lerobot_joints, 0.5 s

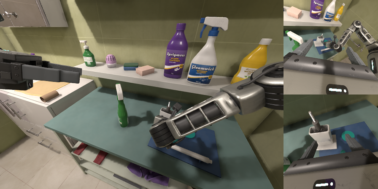R joints 99 16 -125 115 -139 96 -46, 479 -124 136, 75 -37 -55, -42 -91 4, 91. L joints 39 43 15 132 -76 88 13, 351 174 423, 42 -85 -32, -84 -50 22, 110. Torso joints 422. Base. Camera 129 5 514, 84 4 -55, 5 -100 0
{"right_j1.pos": 99.2, "right_j2.pos": 15.5, "right_j3.pos": -125.1, "right_j4.pos": 115.2, "right_j5.pos": -139.5, "right_j6.pos": 96.0, "right_j7.pos": -46.3, "right_grip.pos": 83, "left_j1.pos": 39.0, "left_j2.pos": 43.1, "left_j3.pos": 14.8, "left_j4.pos": 132.1, "left_j5.pos": -76.3, "left_j6.pos": 87.8, "left_j7.pos": 13.2, "left_grip.pos": 100, "t1.pos": 421.9, "forward.pos": 0.0, "left.pos": 0.0, "turn_left.pos": 0.0}

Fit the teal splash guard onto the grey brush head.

{"right_j1.pos": 101.4, "right_j2.pos": 34.7, "right_j3.pos": -126.6, "right_j4.pos": 118.1, "right_j5.pos": -129.7, "right_j6.pos": 75.6, "right_j7.pos": -63.5, "right_grip.pos": 83, "left_j1.pos": 52.6, "left_j2.pos": 34.6, "left_j3.pos": -12.7, "left_j4.pos": 119.4, "left_j5.pos": -84.6, "left_j6.pos": 90.4, "left_j7.pos": -3.5, "left_grip.pos": 100, "t1.pos": 420.6, "forward.pos": 0.1, "left.pos": 0.0, "turn_left.pos": 0.0}
